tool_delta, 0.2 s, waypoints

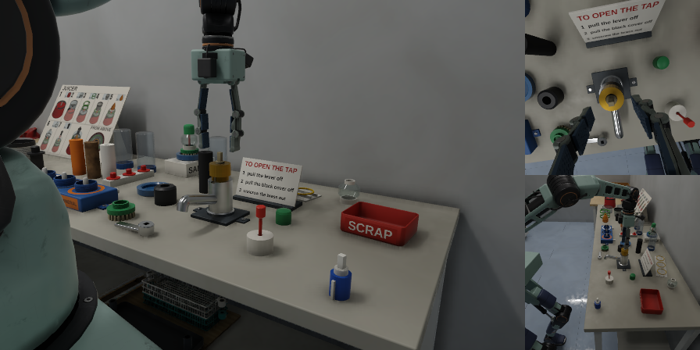R -91 126 790, 0 100 0, 90 0 -44, 64. Camera 299, 0 25 97, 100 -1 0

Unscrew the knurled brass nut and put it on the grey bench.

R500500500500500537500
